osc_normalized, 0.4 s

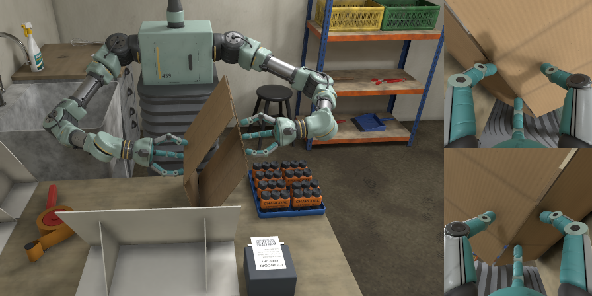R 503 11 1030, 1 98 -19, 0 -19 -98, 84, tips 0 -51 147, 43 25 147, -43 25 147. L 505 217 1094, -1 -99 -13, 0 -13 99, 84, tips 0 51 147, 43 -24 146, -43 -25 146. Base. Camera 1528 53 1695, -85 7 -53, 8 100 0

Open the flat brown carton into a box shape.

[0.000, 0.001, -0.003, 0.011, 0.006, 0.009, -0.18, 0.000, 0.000, 0.000, 0.000, 0.000, 0.000, -0.007, 0.000, 0.000, -0.002, -0.001, -0.006, 0.000, 0.000, 0.000, -0.22, 0.000, 0.000, 0.000, 0.010, -0.011, 0.007, 0.000, 0.000, 0.000, 0.000, 0.000, 0.000]
